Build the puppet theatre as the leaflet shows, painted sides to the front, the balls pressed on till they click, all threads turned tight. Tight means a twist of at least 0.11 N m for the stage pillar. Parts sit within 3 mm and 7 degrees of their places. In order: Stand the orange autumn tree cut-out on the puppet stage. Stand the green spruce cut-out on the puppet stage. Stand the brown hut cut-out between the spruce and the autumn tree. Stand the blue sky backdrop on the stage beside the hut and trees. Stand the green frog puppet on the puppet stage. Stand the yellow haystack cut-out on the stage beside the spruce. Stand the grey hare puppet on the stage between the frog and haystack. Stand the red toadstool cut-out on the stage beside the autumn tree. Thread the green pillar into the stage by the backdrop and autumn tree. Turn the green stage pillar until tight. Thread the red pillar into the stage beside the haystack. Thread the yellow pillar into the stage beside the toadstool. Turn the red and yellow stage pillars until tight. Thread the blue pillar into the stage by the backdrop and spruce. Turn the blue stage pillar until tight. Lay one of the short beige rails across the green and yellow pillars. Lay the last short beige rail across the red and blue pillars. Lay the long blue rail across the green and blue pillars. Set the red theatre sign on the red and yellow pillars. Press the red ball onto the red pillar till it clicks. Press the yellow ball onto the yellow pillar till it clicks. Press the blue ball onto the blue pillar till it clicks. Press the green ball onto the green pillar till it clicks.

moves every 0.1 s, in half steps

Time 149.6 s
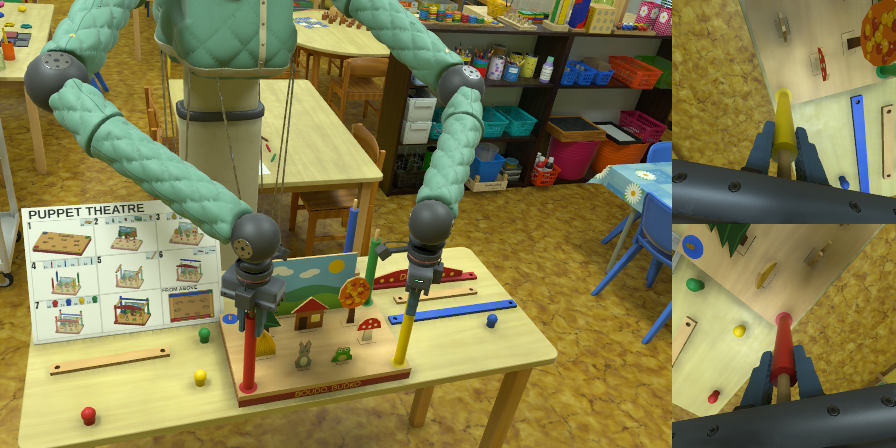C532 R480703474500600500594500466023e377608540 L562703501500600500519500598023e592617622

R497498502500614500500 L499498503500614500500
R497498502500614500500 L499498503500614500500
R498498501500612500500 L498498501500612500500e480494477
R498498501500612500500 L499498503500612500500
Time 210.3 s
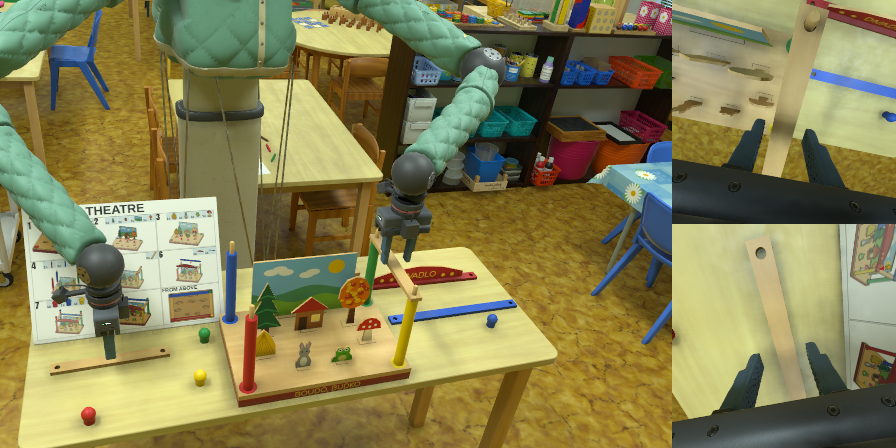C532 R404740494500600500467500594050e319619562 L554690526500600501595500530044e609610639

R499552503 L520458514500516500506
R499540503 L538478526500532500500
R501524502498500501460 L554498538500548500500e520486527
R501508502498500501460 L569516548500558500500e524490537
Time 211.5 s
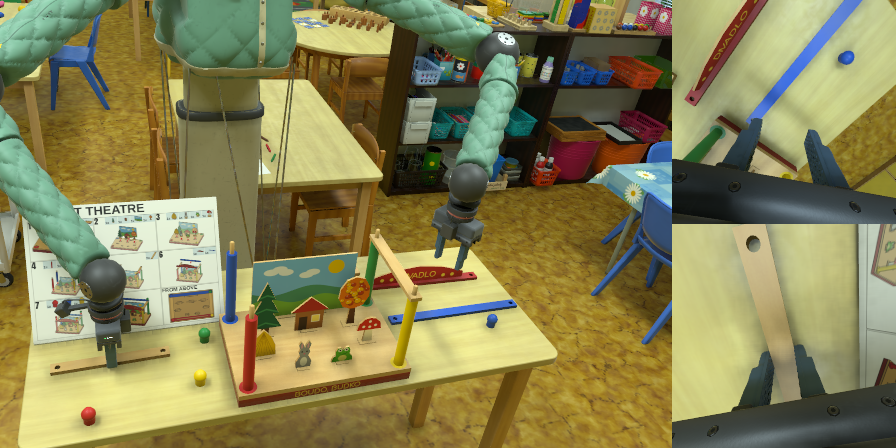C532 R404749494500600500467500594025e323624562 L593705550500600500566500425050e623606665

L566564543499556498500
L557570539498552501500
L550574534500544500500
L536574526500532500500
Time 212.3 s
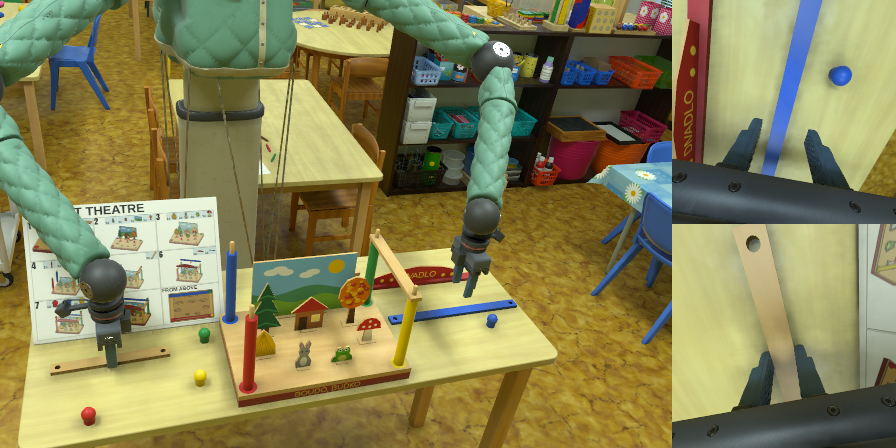C532 R404749494499600500467500594025e323624562 L607731559500600500531500405050e622613669

hold
L498496501
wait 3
L498498501
L497498499
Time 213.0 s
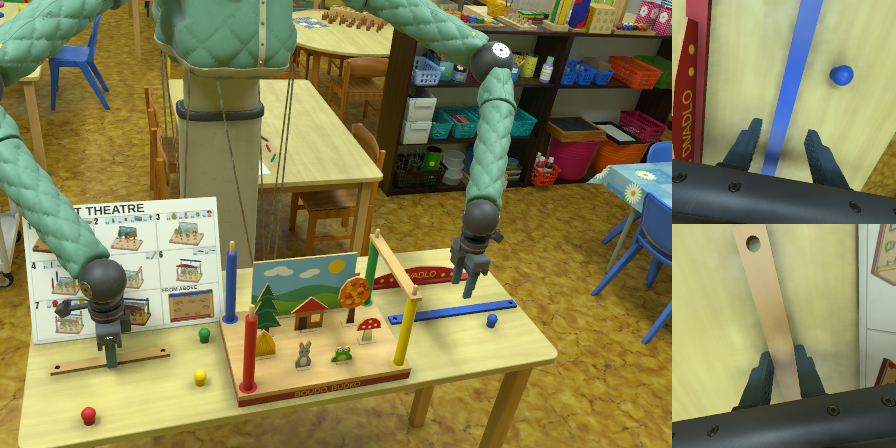C532 R404749494499600500467500594025e323624562 L607731559500600500531500405050e622613669

L497496499
hold
hold
hold
R499478503
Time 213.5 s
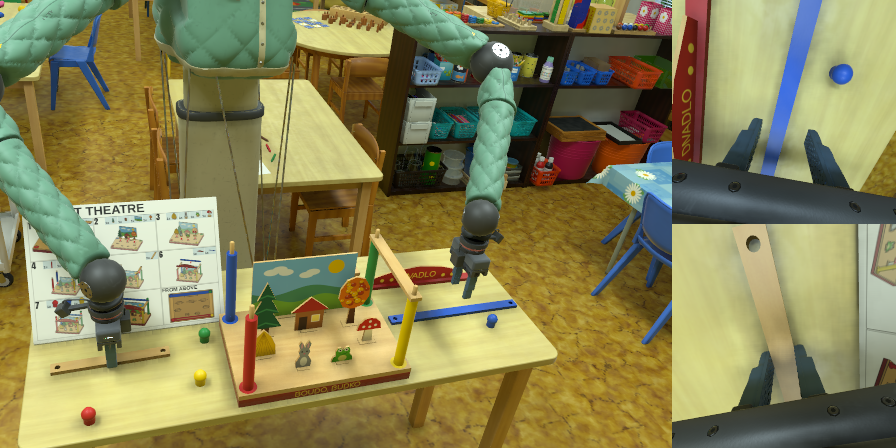C532 R404749494499600500467500594025e323624562 L607731558500600500531500405050e622613669

R501456502500498500500e502482492
R505426501499494498500e492470491
R514406504500490500500e491462489
R529396506500482500500e498462485
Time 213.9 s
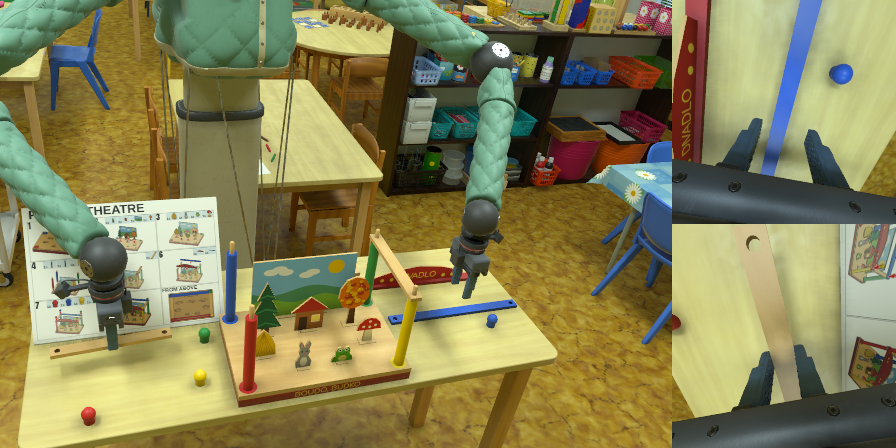C532 R406734494500600499462501593025e318617562 L607731558500600500531500405050e622613669

R541394506500474500500e509464479
R552398507502466499500e518468476
R560402507502460499500
R568408509500456500500
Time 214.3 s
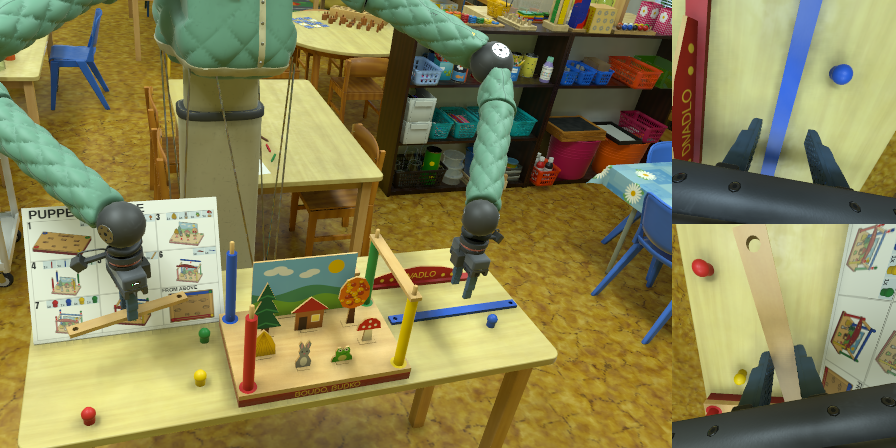C532 R418714495500600500440501580025e318609559 L607731558500600500531500405050e622613669

R571414510500454500500
R576416511500452500500
R576420511500450500500
R579424512500448500500e560476463
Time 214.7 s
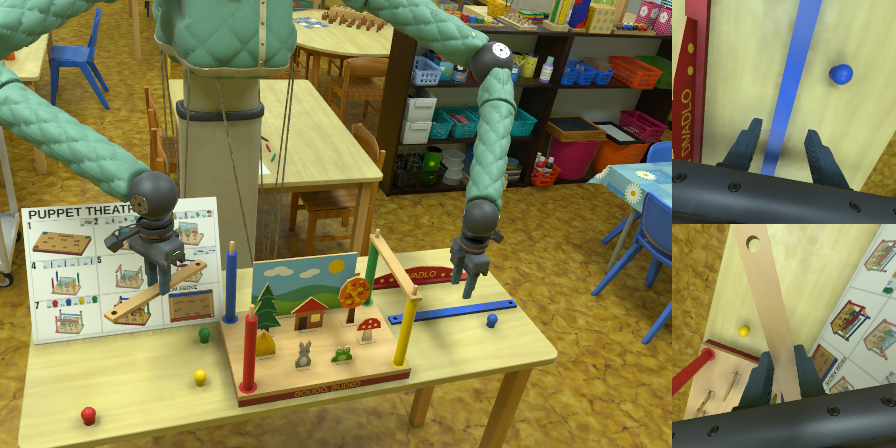C532 R433697497500600499416501555025e324604554 L607731558500600500531500405050e622613669

R580426511500446500500
R580430511500446500500
R583432512500446500500
R585434511500444500500
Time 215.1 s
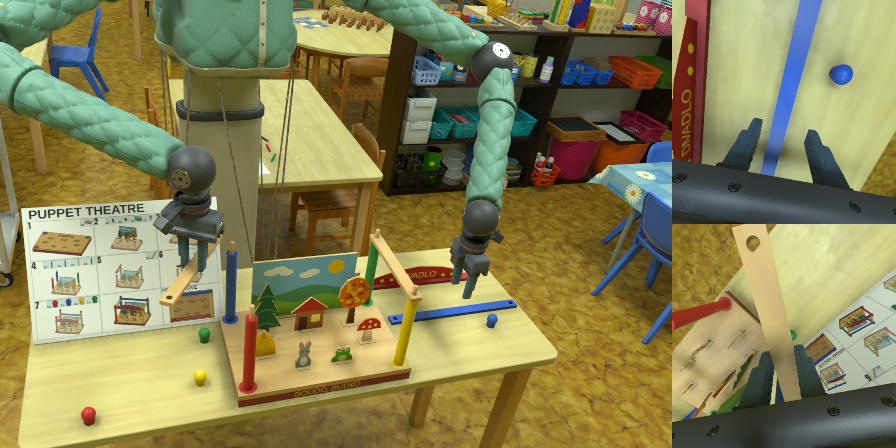C532 R451683498500600499402500519025e334598547 L607731558500600500531500405050e622613669

R583442512500444500500
R581452513500446500500
R577468513500450500500e582490473
R563494510499458498500
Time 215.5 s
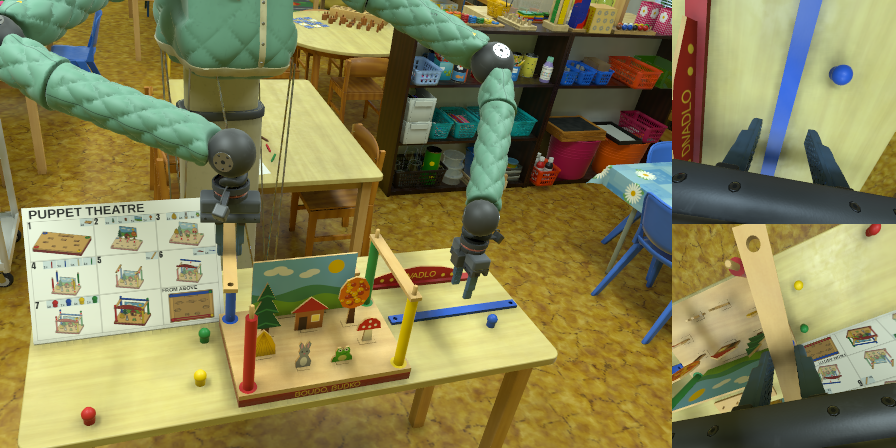C532 R468675500500600500402500481025e348594542 L607731558500600500531500405050e622613669

R544518504499470498500
R519536505500484500500
R506534503
R497522502
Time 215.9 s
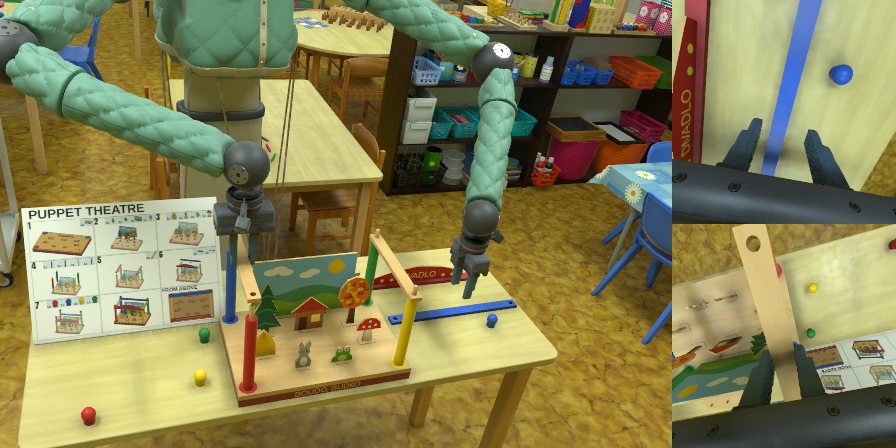C532 R472681501500600500404500471025e354597540 L607731558500600500531500405050e622613669

R496506500499500498500
R497498502
hold
hold
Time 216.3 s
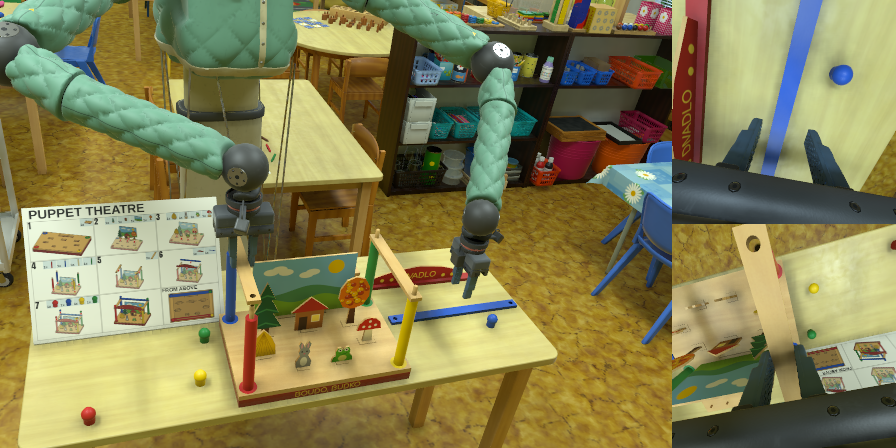C532 R472683501501600499404501471025e354598540 L607731558500600500531500405050e622613669

hold
hold
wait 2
R494496501
hold
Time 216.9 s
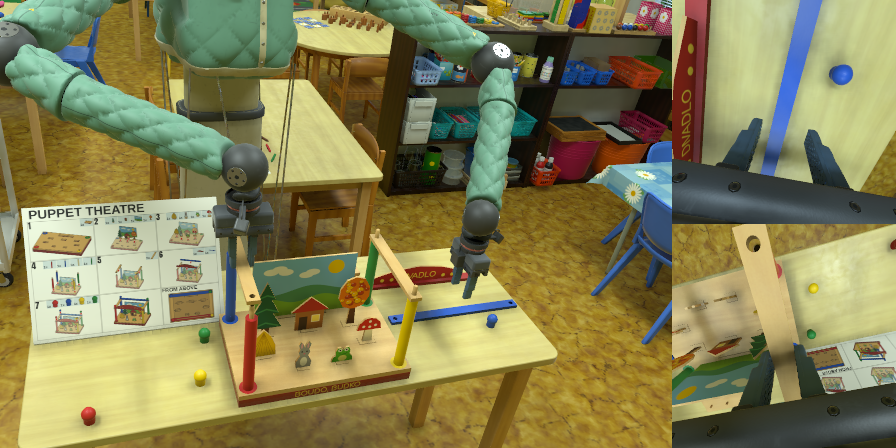C532 R472683501501600499404500471025e354598541 L607731558500600500531500405050e622613669

hold
hold
R498504501
R498510501
R498512501
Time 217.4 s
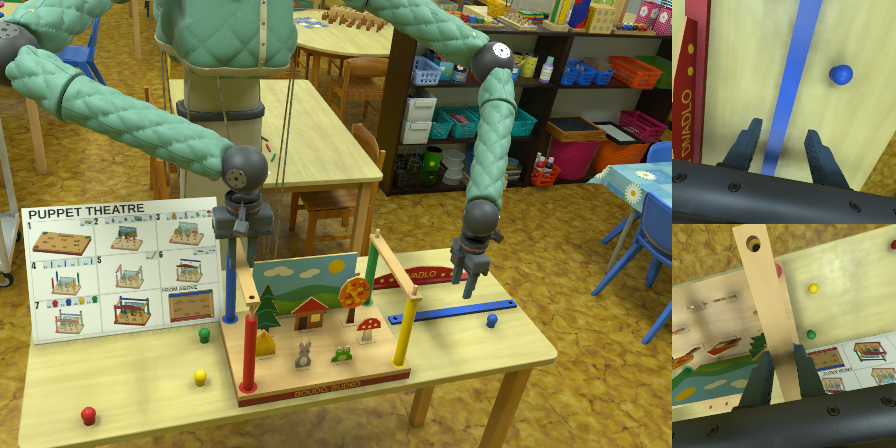C532 R472683501501600499404500471025e354598541 L607731558500600500531500405050e622613669

R498508501
R498510501
R497512502
R497508502
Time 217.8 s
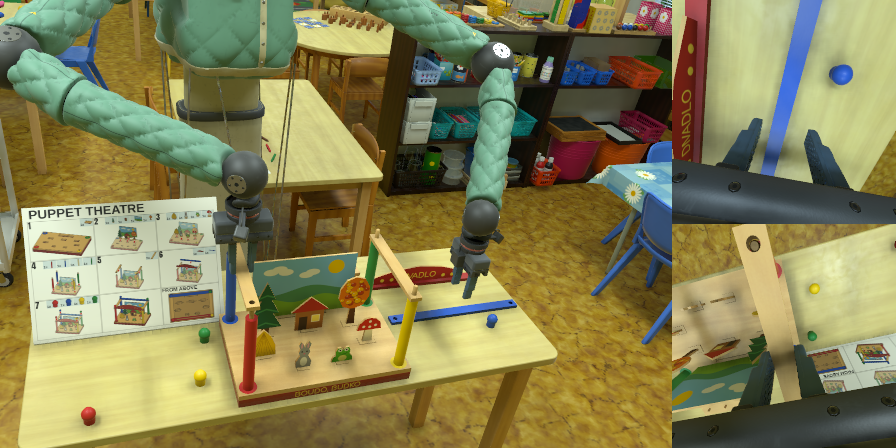C532 R472686500501600500404500471025e354600541 L607731558500600500531500405050e622613669

hold
hold
R498504501
R498514501
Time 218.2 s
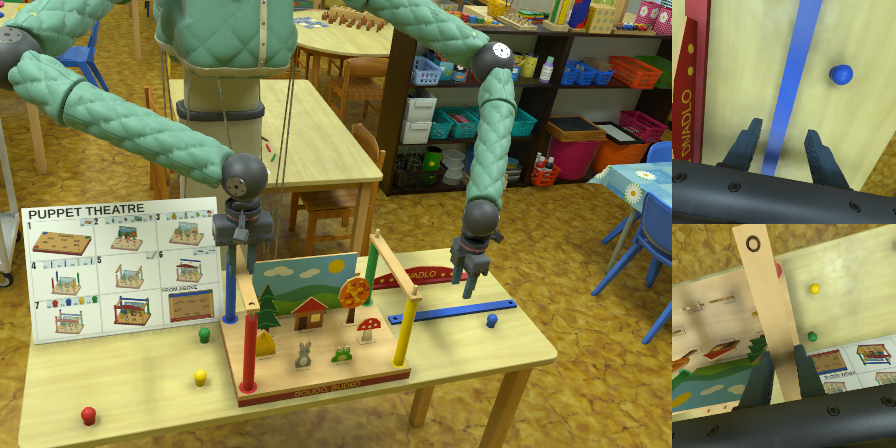C532 R472688501501600500404501471025e355600541 L607731558500600500531500405050e622613669

R497522502
R497522502
R498516501
R498512501
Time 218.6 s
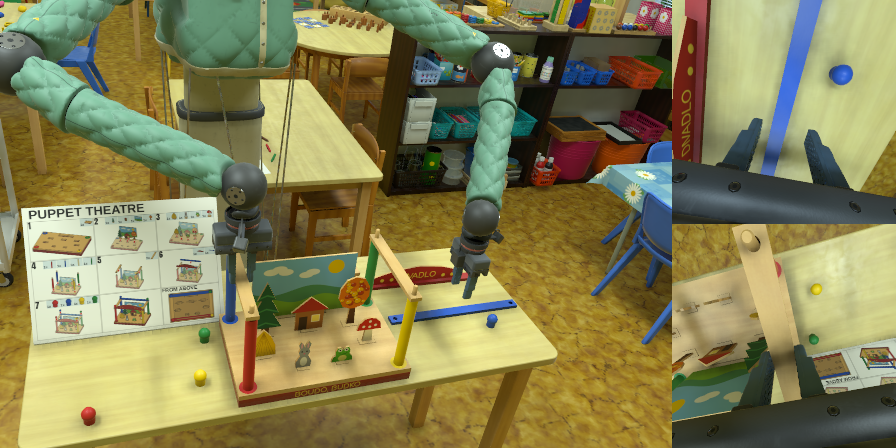C532 R472693500501600499404500471025e355602541 L607731558500600500531500405050e622613669

hold
hold
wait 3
R497498502500500500519
hold
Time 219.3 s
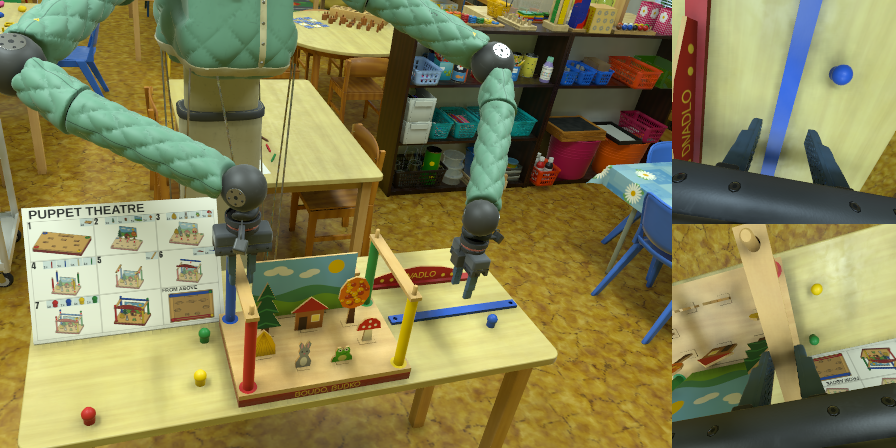C532 R472693500501600499404500471025e356603541 L607731558500600500531500405050e622613669

hold
hold
hold
hold
R498488501 L498506501
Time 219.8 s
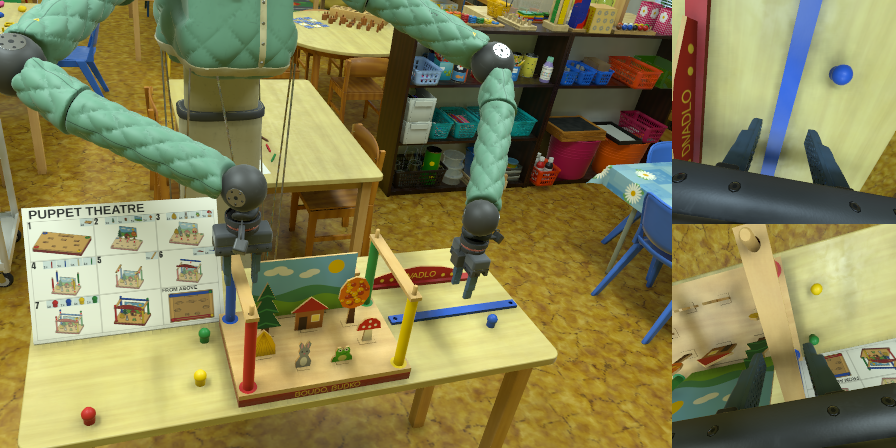C532 R472693500501600499404500471044e356603541 L607731558500600500531500405050e622613669

R498470501 L498524504500502500500
R493458500 L498544504
R485454495500502500500 L498556504
R467466480500506500506 L498558501
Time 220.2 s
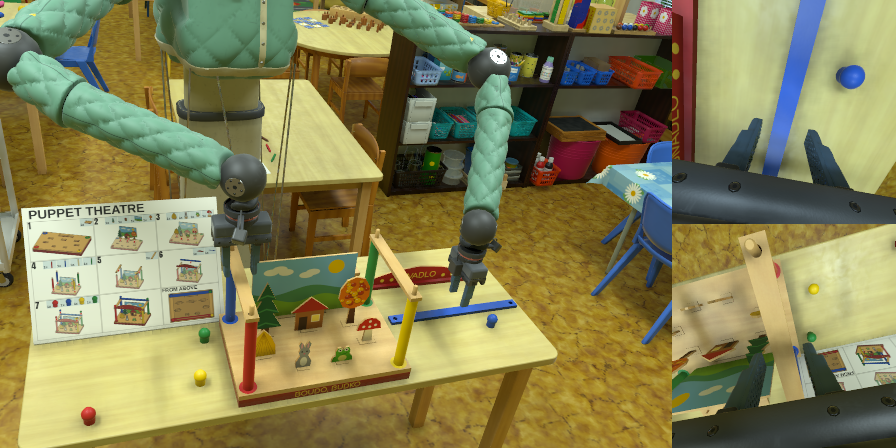C532 R471687500501600499404500471044e354600541 L607740558500600500530500405050e620618667

R446486462500510500500e485492502 L497554502
R425510451500512500500e478502506 L498540501
R417524444500514500500e477510509 L496524500
R414534443500516500500e478516510 L498510501500500500460
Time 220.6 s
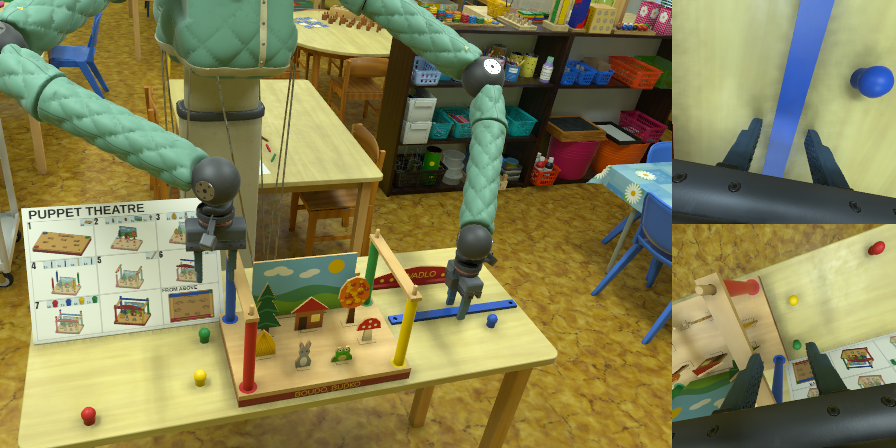C532 R458687491500600500402500479050e346598543 L607749558500600500530500405050e616623664

R413540442500516500500 L499502503500500500460
R413542442500516500500 L499498503500500500460
R417544444500516500500 L498496501500500500474
R420546445500516500500
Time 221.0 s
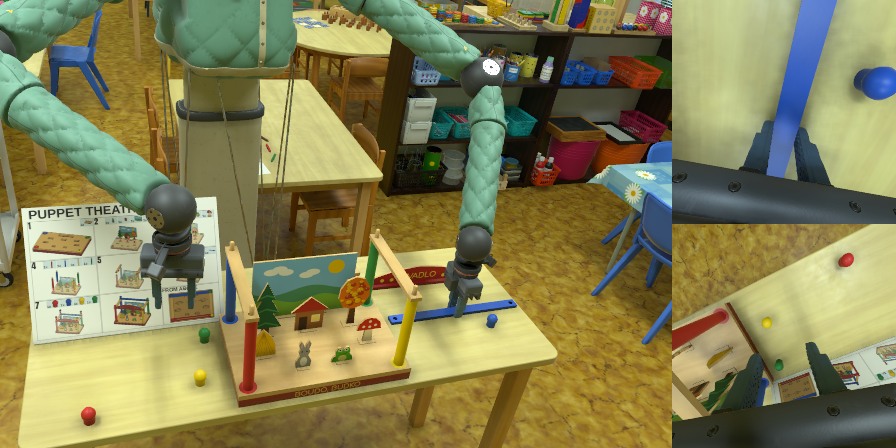C532 R441696479500600500400500490050e339601546 L607750559500600500530500405025e616623664

R420550445500514500500
R421552447498514501500
R421554447498514501500
R424556449500514500500
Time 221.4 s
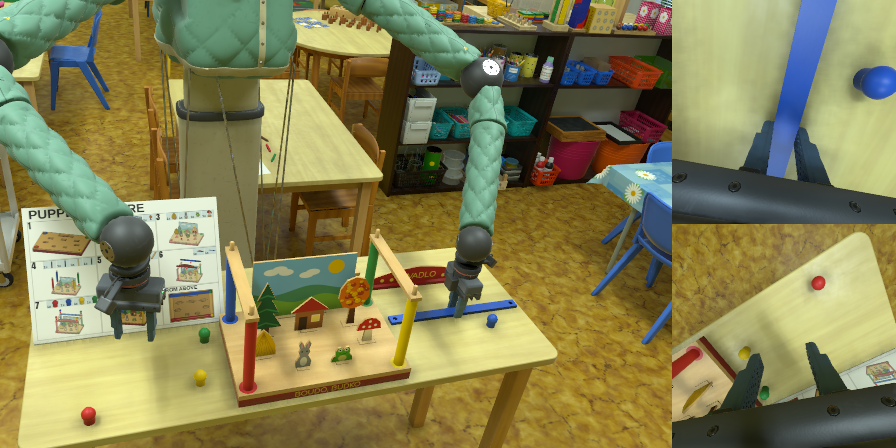C532 R424708467500600500400500501050e337606548 L607750558500600500530500405025e616623664

R428560452500514500500
R434566453497514499500
R438574460498512501500e549542497 L499496503
R451572468498508501500
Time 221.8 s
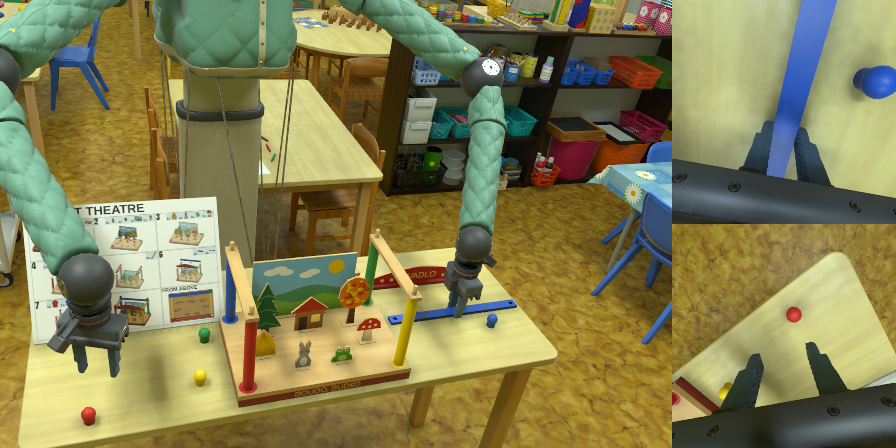C532 R410722457500600500401500511050e339613549 L607750558500600500530500405025e616623664

R466568478498506501500
R481556488
R492540498
R496522500
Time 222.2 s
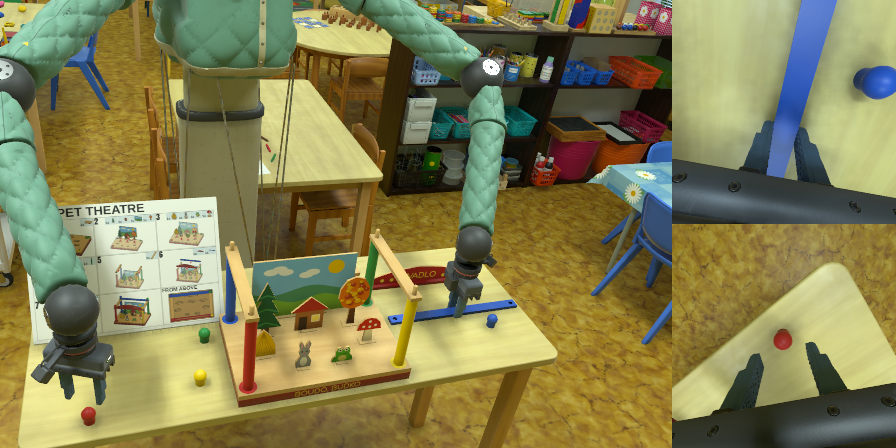C532 R405735454500600500401500513050e345619550 L607750558500600500530500405025e616623664

hold
hold
hold
hold
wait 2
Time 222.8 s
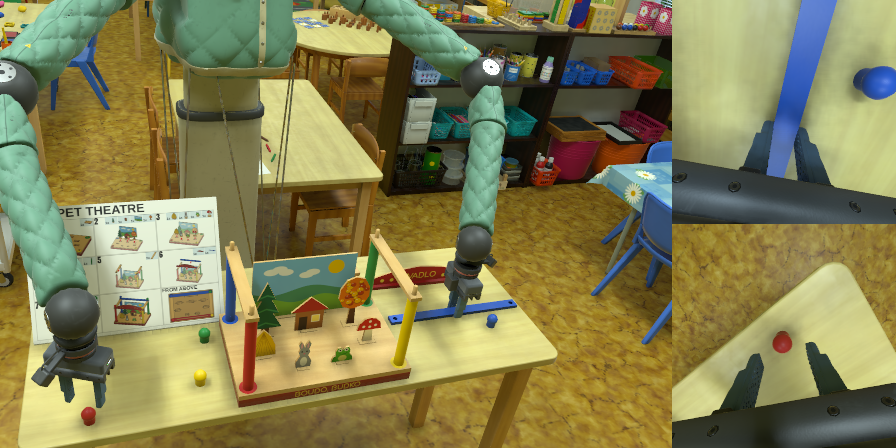C532 R405736453500600500401500513050e346620550 L607750558500600500530500405025e616623664

R502496503
hold
R501496502
hold
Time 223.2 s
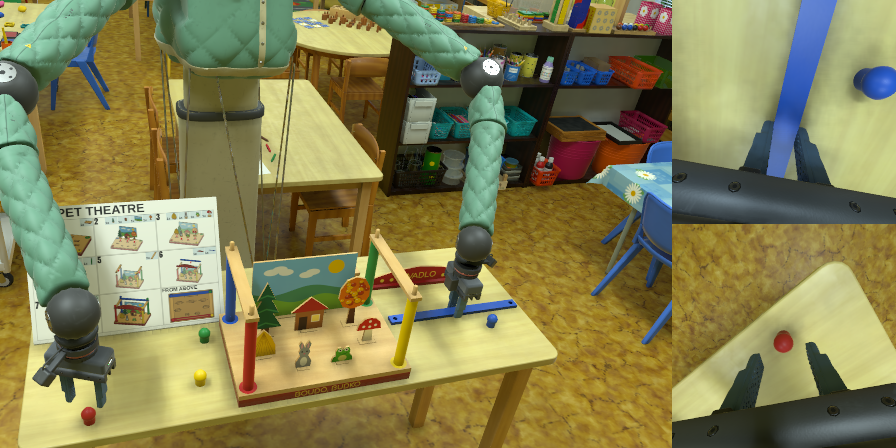C532 R405736454500600500401500513050e346620550 L607750558500600500530500405025e616623664

hold
L498476501
L498452501
L498424501e514468501
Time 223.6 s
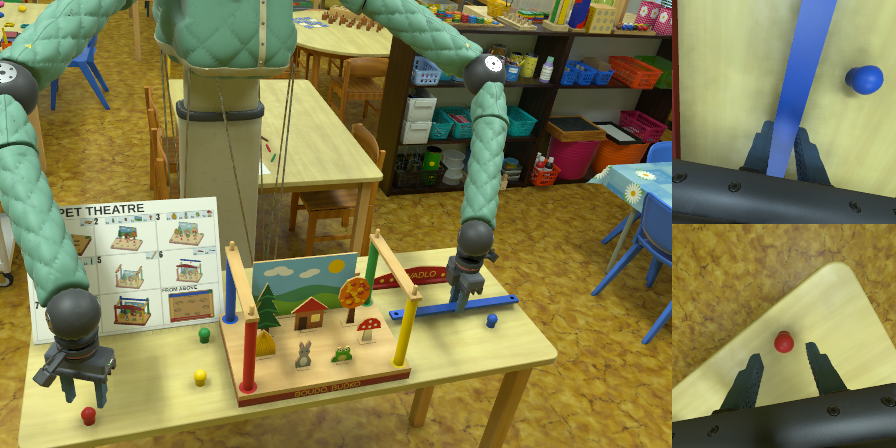C532 R406736453500600500401500513050e346620550 L607744558500600500530500405025e618621666

L497406502e518460503
L497388502e520454507
L494384501e518456511
L491384501e516458507
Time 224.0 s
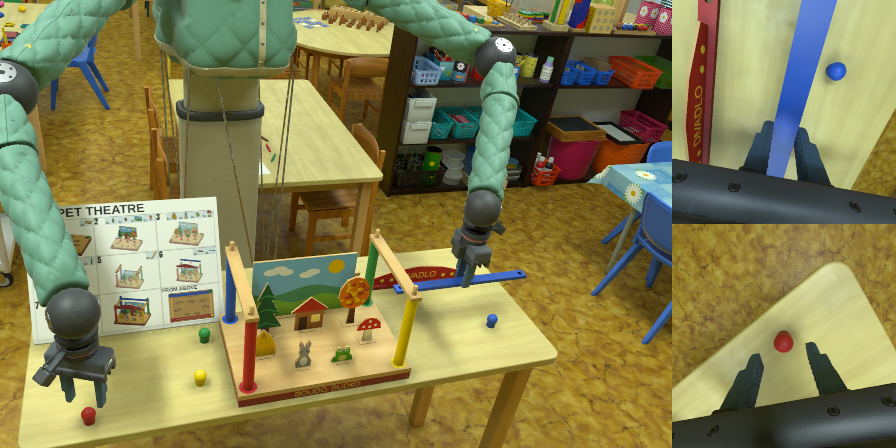C532 R405736454500600500401500513050e346620550 L606722558500600500530500405025e624610671

L487384498e513460502
L485382497e511460498
L480384498500500500500e509462499
L475382496e508464498
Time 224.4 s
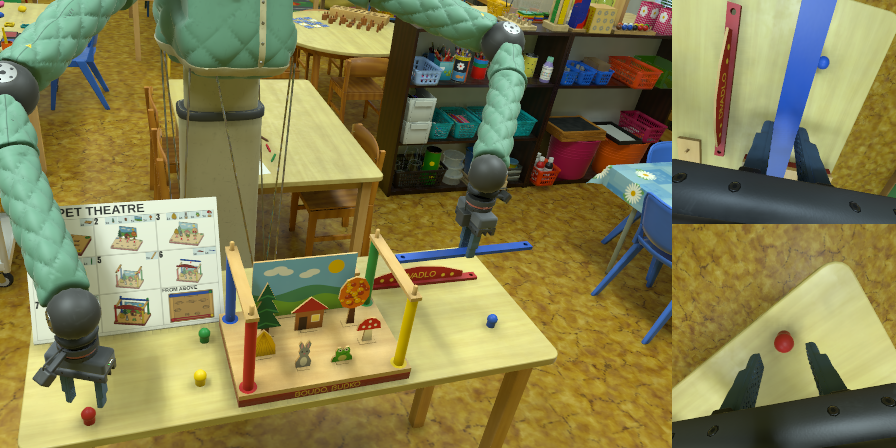C532 R406736453500600500401500513050e346620550 L603702558500600500530500405025e628600675

L467386496e505466488
L455396494
L438404489
L420432486
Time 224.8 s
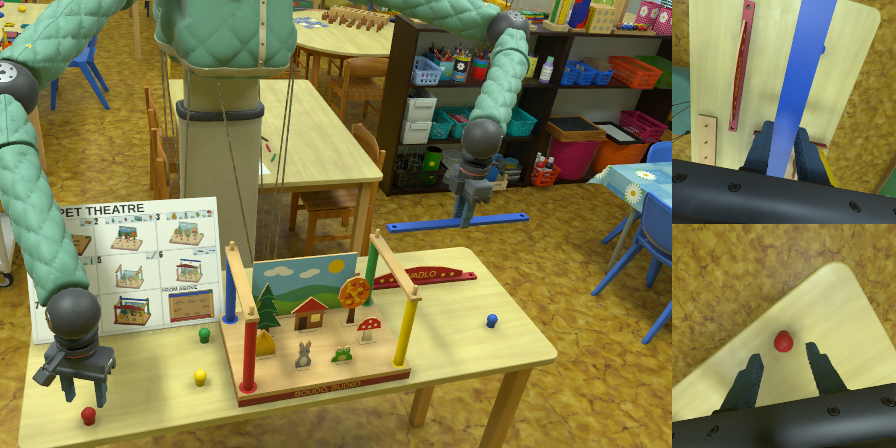C532 R405736454500600500401500513050e346620550 L593678556500600499530499405025e629593675

L404456482
L393478479e477512432
L390488478e473512425
L384492479e470512420
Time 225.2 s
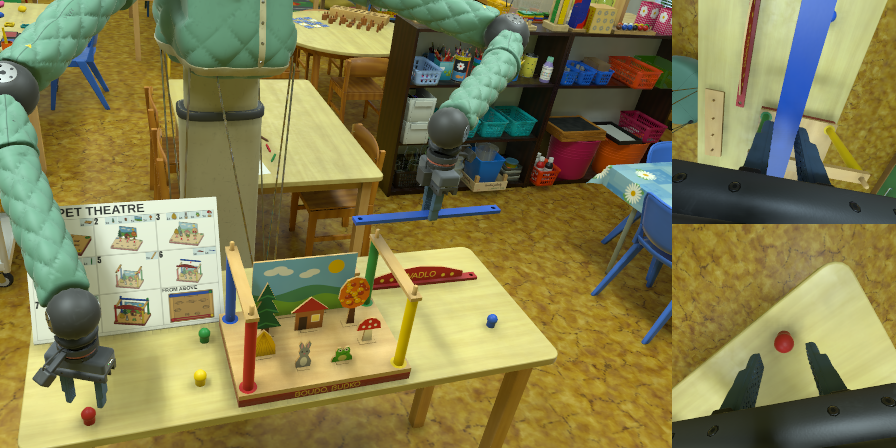C532 R406736453500600500401500513050e346620550 L571674551500600500530500405025e626593666

L384492479
L387490480
L387490480
L384494479e454522416
